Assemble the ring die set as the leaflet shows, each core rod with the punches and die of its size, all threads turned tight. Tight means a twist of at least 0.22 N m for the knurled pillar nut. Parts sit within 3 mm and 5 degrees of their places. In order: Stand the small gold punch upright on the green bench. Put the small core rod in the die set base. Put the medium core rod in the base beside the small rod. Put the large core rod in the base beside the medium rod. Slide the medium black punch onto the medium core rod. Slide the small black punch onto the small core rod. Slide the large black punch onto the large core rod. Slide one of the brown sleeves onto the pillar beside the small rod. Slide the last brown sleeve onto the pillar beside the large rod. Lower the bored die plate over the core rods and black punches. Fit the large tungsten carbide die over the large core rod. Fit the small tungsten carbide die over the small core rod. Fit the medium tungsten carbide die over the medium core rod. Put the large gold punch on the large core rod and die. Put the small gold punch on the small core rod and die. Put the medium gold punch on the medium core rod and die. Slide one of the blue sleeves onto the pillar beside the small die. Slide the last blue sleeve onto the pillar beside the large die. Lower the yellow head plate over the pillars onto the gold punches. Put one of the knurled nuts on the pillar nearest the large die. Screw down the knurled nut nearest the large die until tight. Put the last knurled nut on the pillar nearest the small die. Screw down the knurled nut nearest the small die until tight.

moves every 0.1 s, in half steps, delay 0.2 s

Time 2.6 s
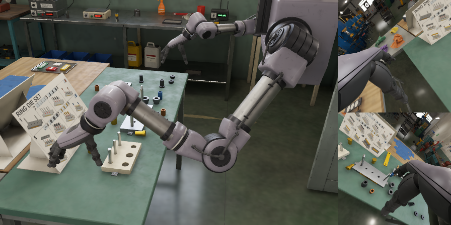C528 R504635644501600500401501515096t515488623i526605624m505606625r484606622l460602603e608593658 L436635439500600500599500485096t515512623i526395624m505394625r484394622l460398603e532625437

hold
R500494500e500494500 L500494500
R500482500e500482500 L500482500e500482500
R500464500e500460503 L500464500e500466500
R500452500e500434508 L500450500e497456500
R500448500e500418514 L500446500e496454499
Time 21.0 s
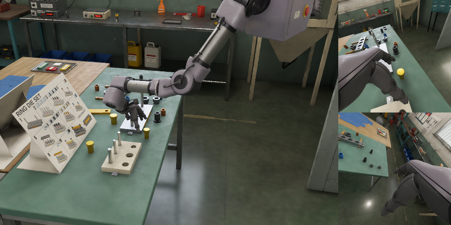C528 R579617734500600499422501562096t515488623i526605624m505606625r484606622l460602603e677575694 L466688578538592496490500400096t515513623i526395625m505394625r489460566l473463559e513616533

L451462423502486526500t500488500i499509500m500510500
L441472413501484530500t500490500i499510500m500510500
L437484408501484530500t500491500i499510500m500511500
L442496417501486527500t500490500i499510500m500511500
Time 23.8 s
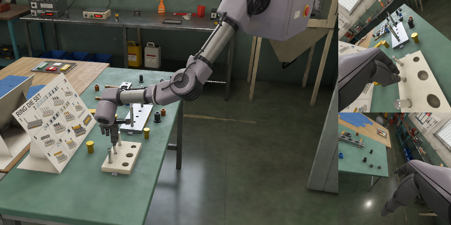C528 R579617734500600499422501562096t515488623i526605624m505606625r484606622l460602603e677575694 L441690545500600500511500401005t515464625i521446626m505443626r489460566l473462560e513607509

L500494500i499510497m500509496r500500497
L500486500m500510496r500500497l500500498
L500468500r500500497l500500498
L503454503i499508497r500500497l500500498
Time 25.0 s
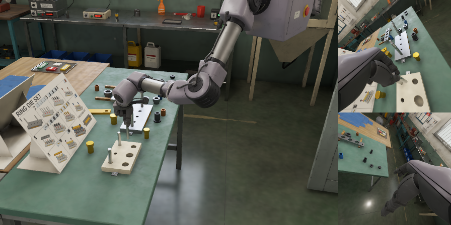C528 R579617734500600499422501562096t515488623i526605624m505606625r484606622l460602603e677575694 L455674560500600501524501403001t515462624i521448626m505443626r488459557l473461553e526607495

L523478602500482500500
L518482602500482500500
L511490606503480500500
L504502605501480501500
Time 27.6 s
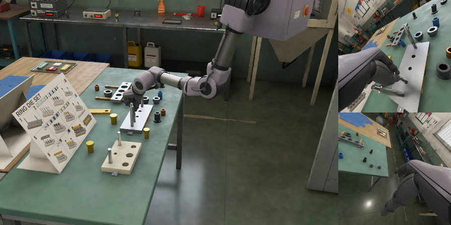C528 R579617734500600499422501562096t515488623i526605624m505606625r484606622l460602603e677575694 L455687613495600505559507419001t515462624i521447626m505443625r488457555l472460550e540627553

L500514500
hold
hold
Lt502488496i500505498m500508496
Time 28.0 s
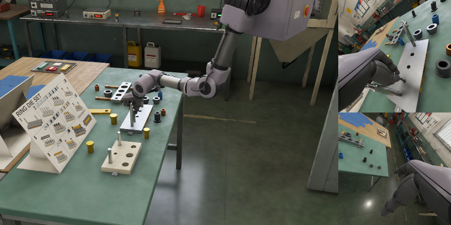C528 R579617734500600499422501562096t515488623i526605624m505606625r484606622l460602603e677575694 L455690613495600505559507419001t515462624i521447626m505443625r488457555l472460550e540627553

L500498500t501496499i500502499m500503499
L500494500t500501500i500499500m500499500
L500488500
L500472500i500499500m500499500
L500458500t500500499i500499500
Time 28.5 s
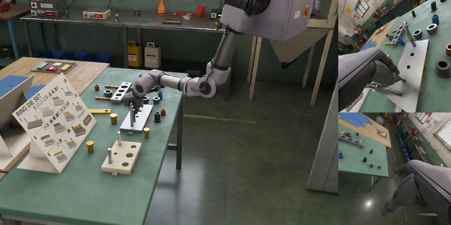C528 R579617734500600499422501562096t515488623i526605624m505606625r484606622l460602603e677575694 L455690613495600505559507419003t515463624i521447626m505442626r488457555l472460550e540627553

L499466499t500503500i500497500m500498500
Lt500507500i501491500m500494500r500502504l500501503
L500500500t500508501i501489500m500493500r500501505l501503505
Lt500505500r500500506l501502506
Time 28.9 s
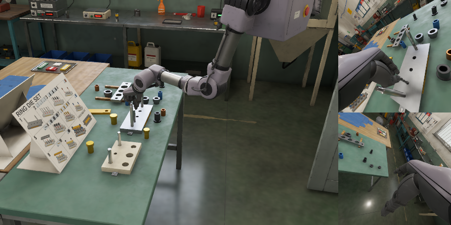C528 R579617734500600499422501562096t515488623i526605624m505606625r484606622l460602603e677575694 L455683613495600505559507419006t515464624i521445626m505441626r488457555l472460550e541627552

Lm500499500r500501506l500501505
Lt500501500i500499500l500500504
Lr500501504
hold
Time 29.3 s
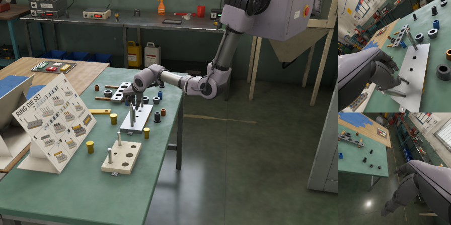C528 R579617734500600499422501562096t515488623i526605624m505606625r484606622l460602603e677575694 L455683613495600505559507419022t515471624i522434626m505434626r488458562l473462557e540627552

Lr500500501
L500494497t500501500i500499500m500499500
L497462491t500504500i500496500m500495500
L495430480499500499500t500505500i500495500
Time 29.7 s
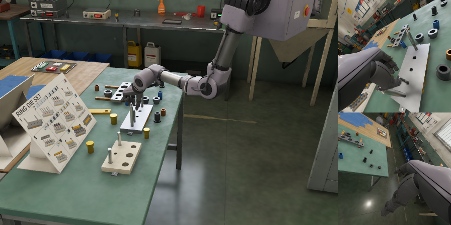C528 R579617734500600499422501562096t515488623i526605624m505606625r484606622l460602603e677575694 L455683613495600505559507419022t515472625i522434626m505435626r489459566l473462559e540627552

L490420455
L484434429497500497500
L479460409497500497500
L476484401497500497500
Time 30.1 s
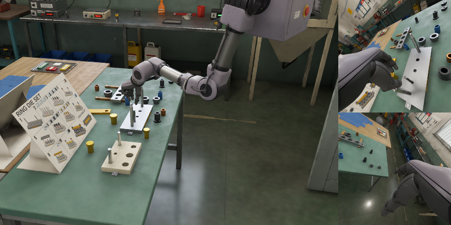C528 R579617734500600499422501562096t515488623i526605624m505606625r484606622l460602603e677575694 L454672609496600504559506419031t515476625i523430626m505430626r489460566l473462559e540627547

L477506395497500497500
L477518395497500497500
L478530399499500496500
L478536405499500496500
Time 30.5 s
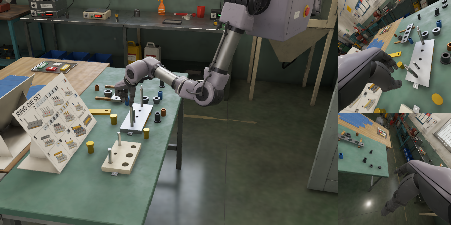C528 R579617734500600499422501562096t515488623i526605624m505606625r484606622l460602603e677575694 L450667589497600502559504419032t515477625i523429626m505430626r489460566l473462559e534624526

L479542412
L483542425499500499500
L490540446
L494534465
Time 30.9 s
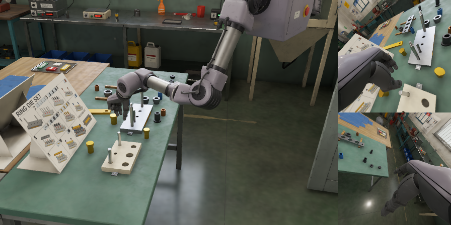C528 R579617734500600499422501562096t515488623i526605624m505606625r484606622l460602603e677575694 L446673571499600501559501419032t515477625i523429626m505430626r489460566l473462559e529616509

L496522484
L497508494
hold
hold
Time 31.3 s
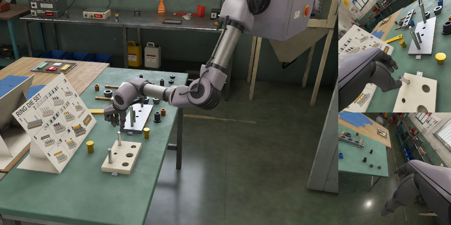C528 R579617734500600499422501562096t515488623i526605624m505606625r484606622l460602603e677575694 L444681561500600501559501419032t515477625i523429626m505430626r489460566l473462559e528614506

hold
L501500501
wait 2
L501524501t500497500i500502500m500503500
L501546501t500493500i499506500m500506500
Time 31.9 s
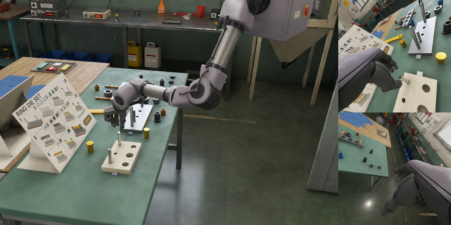C528 R579617734500600499422501562096t515488623i526605624m505606625r484606622l460602603e677575694 L443681561500600501559501419032t515477625i523429626m505430626r489460566l473462559e528614506

L503548503
L500532500t500495500i499506500m500506500
L499514499t500495500i499506500m500506500
Lt500496500i499506500m500506500
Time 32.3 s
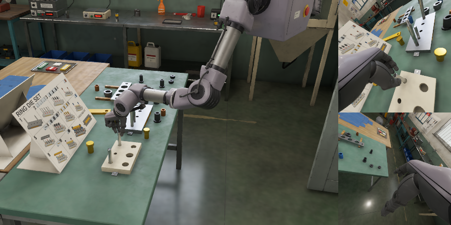C528 R579617734500600499422501562096t515488623i526605624m505606625r484606622l460602603e677575694 L444689561500600501559501419020t515471625i522435626m505435626r489460566l473462559e528617510

Lt500495500i499506500m500506500
L500500500t500495500i499506500m500506500
Lt500499499i499506499m500504499
Li499506500m500501499
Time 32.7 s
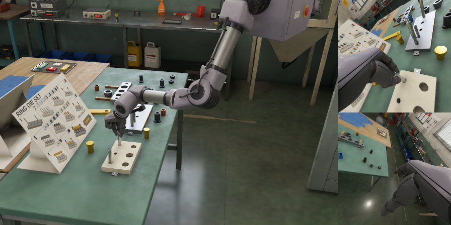C528 R579617734500600499422501562096t515488623i526605624m505606625r484606622l460602603e677575694 L444690561500600501559501419009t515466625i521442626m505442626r489460566l473462559e528617511

Lt501491497i500504498m500505497
L500500500t502483495i500505497m500507497r500500497l500500498
L500494500
L499486501t501486496i500505498r500500497l500500497
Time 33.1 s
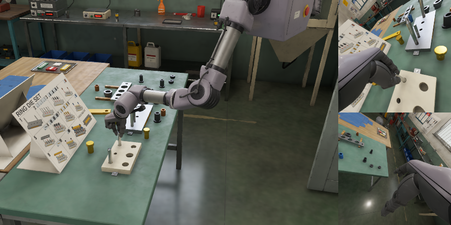C528 R579617734500600499422501562096t515488623i526605624m505606625r484606622l460602603e677575694 L444690561500600501559501419006t515466624i521445626m505444626r489460566l473462559e528617511

L499470499i499506498r500500497
L494456503m500508496l500500498
L473456524500506500500t501487496i499507498m500509496r500500497l500500498
L452466551500512500500t501485495i499508497r500499497l500500498
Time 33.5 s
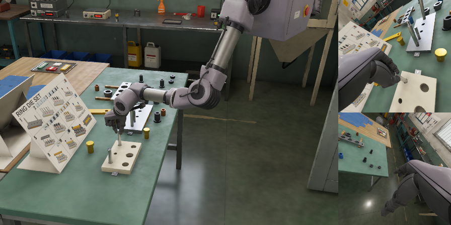C528 R579617734500600499422501562096t515488623i526605624m505606625r484606622l460602603e677575694 L444687561500600501559501419005t515464624i521444625m505443626r489459562l473462556e528616510

L456476578500516500500t501483494m500510495l500499498
L476484596500520500500t501482494i499508497r500499497l500499498
L494490603501522501500l500499498
L502492606501522501500r500499498
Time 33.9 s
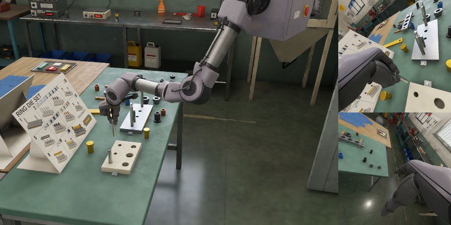C528 R579617734500600499422501562096t515488623i526605624m505606625r484606622l460602603e677575694 L436679573500600501552501414005t515464624i521445625m505444626r488459558l473462553e521616518

L511496603501522501500
L519498606501522501500m500511495l500499499
L526500605501522501500
L531502598501522499500
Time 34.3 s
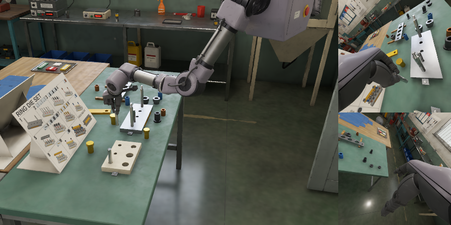C528 R579617734500600499422501562096t515488623i526605624m505606625r484606622l460602603e677575694 L437678594499600502537502407004t515464624i521445625m505443626r488458556l473461552e518619537

L538506597501522499500
L543508594501522501500
L552512580501520501500
L554514562500518500500
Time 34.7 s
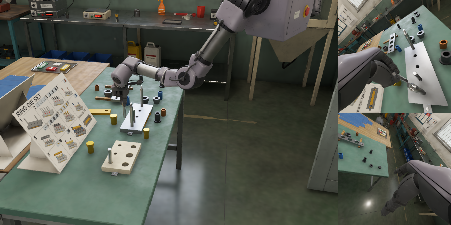C528 R579617734500600499422501562096t515488623i526605624m505606625r484606622l460602603e677575694 L444679615500600503522503403004t515464624i521445625m505443626r488457556l472460551e518619553

L552514536501512499500
L542512518
L525510506
hold
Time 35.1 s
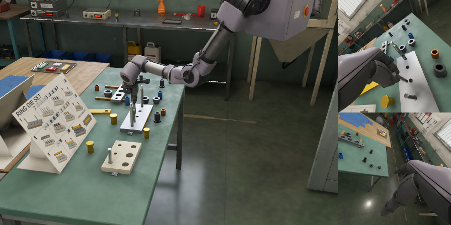C528 R579617734500600499422501562096t515488623i526605624m505606625r484606622l460602603e677575694 L455682626500600504511504401004t515464624i521445625m505443626r488457556l472460551e523619563

hold
L499498499
hold
hold
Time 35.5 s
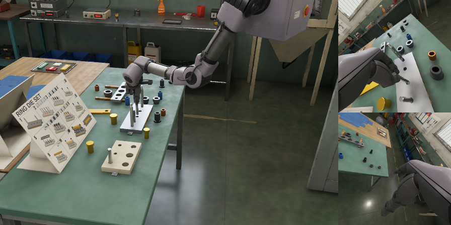C528 R579617734500600499422501562096t515488623i526605624m505606625r484606622l460602603e677575694 L457683627500600504511504401004t515464624i521445625m505443626r488457556l472460551e526620563

hold
L501506499499502504500
L503514500498502507500
L504518501
L503516500
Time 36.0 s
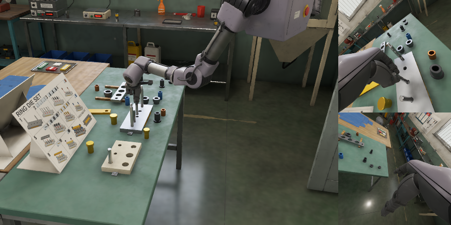C528 R579617734500600499422501562096t515488623i526605624m505606625r484606622l460602603e677575694 L457684626498600503511503401004t515464624i521445625m505443626r488457556l472460551e526621563

L499512499
L499514499
L500518500
L500520500
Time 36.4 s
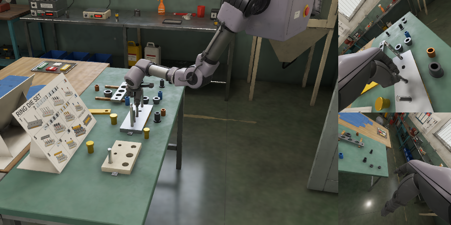C528 R579617734500600499422501562096t515488623i526605624m505606625r484606622l460602603e677575694 L457687627497600503511503401004t515464624i521445625m505443626r488457556l472460551e527621563

L500512500
hold
hold
Lt501487496i500506498m500508496
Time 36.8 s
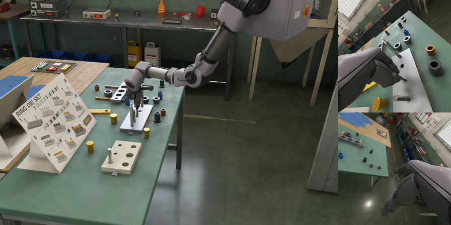C528 R579617734500600499422501562096t515488623i526605624m505606625r484606622l460602603e677575694 L457690627497600503511504401004t515464624i521445625m505443626r488457556l472460551e526620564

L500498500t500496499i500502499m500503499
L500496500t500501500i500499500m500499500
L500488500
L500470500i500499500m500499500
L499450499500498500500t500500499i500499500
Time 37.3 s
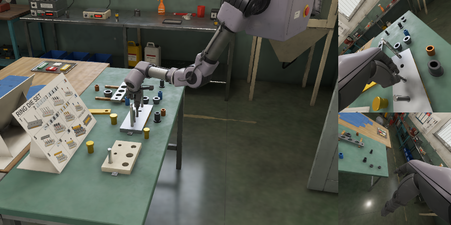C528 R579617734500600499422501562096t515488623i526605624m505606625r484606622l460602603e677575694 L457690626497600503511503401008t515466625i521444626m505442627r488457556l472460551e526620564

L496430484500490500500t500502500i500497500m500497500
L494422467499482499500t500506500i501493500m500494499r500501504l500501503
L490430443499472499500t500509500i501490500m500491499r500501505l500501504
L486446425499466499500t500511500i501489500m500490499r500501506l500501504
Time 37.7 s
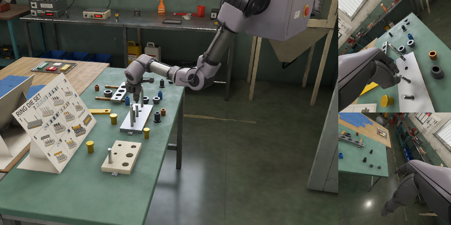C528 R579617734500600499422501562096t515488623i526605624m505606625r484606622l460602603e677575694 L457678624496600503515504401011t515467624i521441626m505440627r488458556l472460551e529622561

L483464408499462499500t500508500i501492500r500501505l500501505
L482476403499462499500t500504500r500501505
L481486399500462497500l500501503
L481494399501462499500
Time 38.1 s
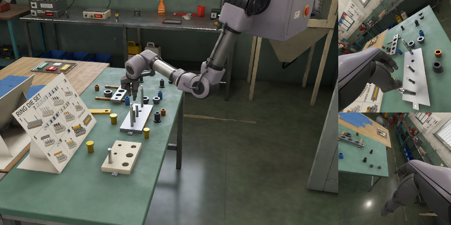C528 R579617734500600499422501562096t515488623i526605624m505606625r484606622l460602603e677575694 L454667608497600501539502408033t515478624i523430626m505429625r489459563l473462557e532625548

L479502398500460500500l500500501
L481506399499462499500l500500501
L482508401499462499500
L481510399499462499500
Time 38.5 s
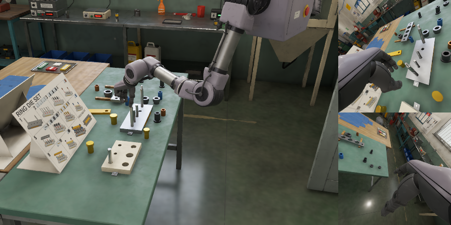C528 R579617734500600499422501562096t515488623i526605624m505606625r484606622l460602603e677575694 L450666587497600501563502422034t515478624i523429626m505429625r489460566l473462559e534624528

L482516401500462500500
L481518402500462500500
L481520402500462500500
L481522402500462500500
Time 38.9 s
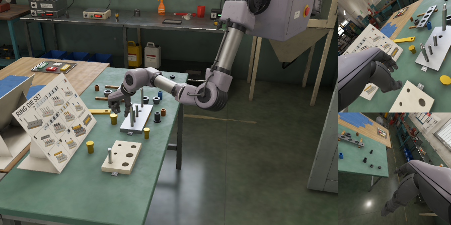C528 R579617734500600499422501562096t515488623i526605624m505606625r484606622l460602603e677575694 L446668569498600500579501439034t515478624i523429626m505429625r489460566l473462560e534619510

L482524401499462499500
L482526403499462499500
L483528411500466500500
L486530419500472500500
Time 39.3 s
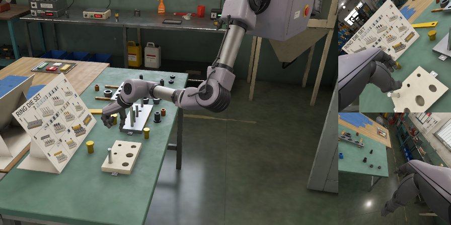C528 R579617734500600499422501562096t515488623i526605624m505606625r484606622l460602603e677575694 L442673549499600500593501463034t515478624i523429626m505429625r489460566l473462560e534612498

L488530436500480500500
L491528456500488500500
L496518479
hold
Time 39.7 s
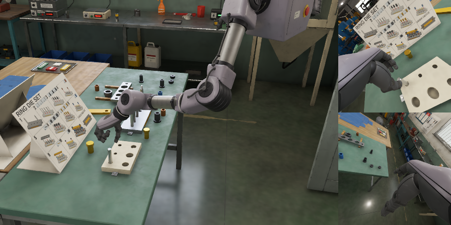C528 R579617734500600499422501562096t515488623i526605624m505606625r484606622l460602603e677575694 L439679531500600500599500484034t515478624i523429626m505429625r489460566l473462560e534608492

hold
L500500500
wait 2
L500524500t500497500i500504500m500504500
L500546500t500495500i499506500m500505500
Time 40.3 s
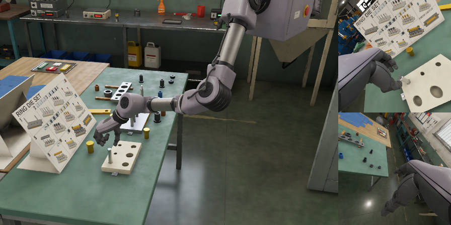C528 R579617734500600499422501562096t515488623i526605624m505606625r484606622l460602603e677575694 L438681529500600500599500485034t515478624i523429626m505429625r489460566l473462560e534608493

L501548501t500495500m500505500
L500532500t500496500i499506500m500505500
L499516499t500496500i499506500m500505500
Lt500496500i499506500m500505500
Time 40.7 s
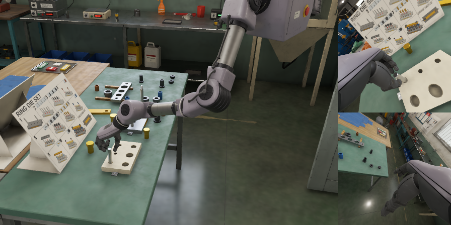C528 R579617734500600499422501562096t515488623i526605624m505606625r484606622l460602603e677575694 L439689529500600500599500485024t515474624i522434626m505434625r489460566l473462560e534612497

Lt500496500i499506500m500505500
Lt500496500i499506500m500505500
Lt500496500i499507500m500505500
Lt501500500i500502499m500505500
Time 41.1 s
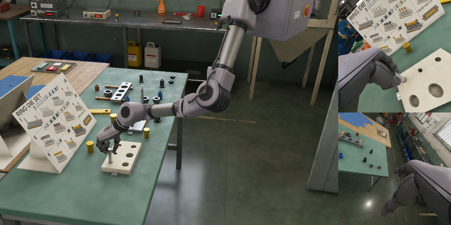C528 R579617734500600499422501562096t515488623i526605624m505606625r484606622l460602603e677575694 L438690529500600500599500485013t515469624i521442626m505440626r489460566l473462560e535613499

Lt500499500i500503499m500501500
Lt501491498i500506498m500503498l500500499
L500494500t501484495i499508497m500504497r500500497l500500497
L500486500m500505497
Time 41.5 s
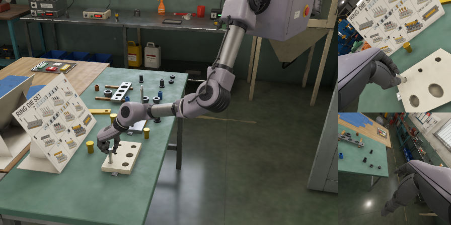C528 R579617734500600499422501562096t515488623i526605624m505606625r484606622l460602603e677575694 L438690529500600500599500485011t515470625i521444626m505444626r489460566l473462560e535613499

L500474500i499509498m500506498r500500497l500500497
L500464500t502487496i499509497r500500497l500500498
L500454500i499510497m500507497l500500498
L500456500t502484495i499510496m500508496r500500497l500500498
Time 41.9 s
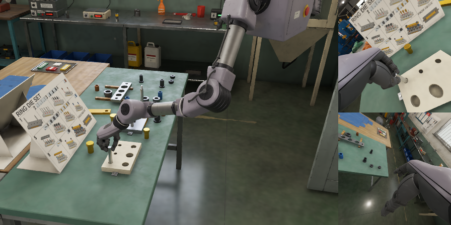C528 R579617734500600499422501562096t515488623i526605624m505606625r484606622l460602603e677575694 L439686529500600500599500485008t514467624i521445627m505443626r489460562l473462556e535612497

L500470500t502483495i499511496r500499497l500499498
Lt502482494m500508496l500499498
Lr500499498l500499498
Lr500499498l500499498
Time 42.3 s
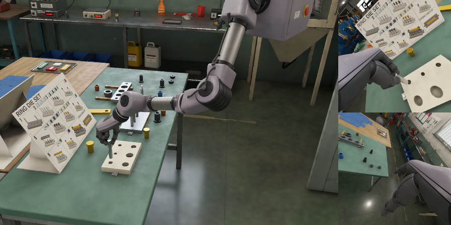C528 R579617734500600499422501562096t515488623i526605624m505606625r484606622l460602603e677575694 L439679529500600500599500485007t514467624i521445626m505444625r488459559l473462554e534607491

hold
B506500493
B517498480
B529495464
B540492450
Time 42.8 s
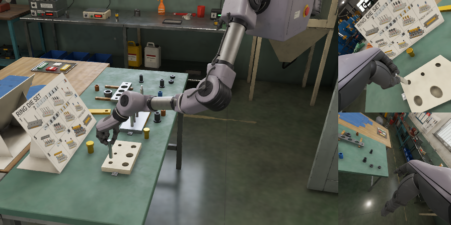C528 R579617734500600499422501563096t515488623i526605624m505606625r484606622l460602603e677575694 L439679529500600500599500485007t514467624i521445626m505444625r488458556l472461551e533607492

B550490439
B557488432
B562487425
B563486422
